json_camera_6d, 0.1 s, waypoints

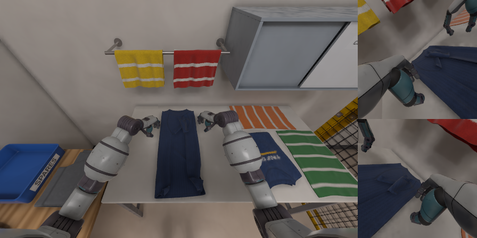R 169 47 886, -7 59 80, -37 -76 53, 50, tips 21 23 154, 30 93 154, 6 93 155. L -165 78 854, 6 59 81, -36 77 -53, 50, tips 21 -23 153, 30 -93 154, 6 -93 154. Base. Head 0 46. Camera 764, 0 -69 -72
{"right": {"position": [0.169, 0.047, 0.886], "rotation": [-0.925, 0.265, -0.271, -0.373, -0.762, 0.529], "gripper": 0.050, "thumb": [0.021, 0.023, 0.154], "index": [0.030, 0.093, 0.154], "middle": [0.006, 0.093, 0.155]}, "left": {"position": [-0.165, 0.078, 0.854], "rotation": [0.931, 0.259, -0.258, -0.361, 0.766, -0.532], "gripper": 0.050, "thumb": [0.021, -0.023, 0.153], "index": [0.030, -0.093, 0.154], "middle": [0.006, -0.093, 0.154]}, "base": [0.000, 0.000, 0.000], "head": [-0.002, 0.804]}

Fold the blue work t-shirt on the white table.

{"right": {"position": [0.154, 0.029, 0.917], "rotation": [-0.955, 0.212, -0.208, -0.293, -0.781, 0.551], "gripper": 0.051, "thumb": [0.021, 0.022, 0.154], "index": [0.030, 0.093, 0.155], "middle": [0.006, 0.093, 0.155]}, "left": {"position": [-0.157, 0.054, 0.890], "rotation": [0.959, 0.206, -0.195, -0.281, 0.784, -0.553], "gripper": 0.050, "thumb": [0.021, -0.023, 0.153], "index": [0.030, -0.093, 0.154], "middle": [0.006, -0.093, 0.154]}, "base": [0.000, -0.001, 0.000], "head": [-0.004, 0.810]}
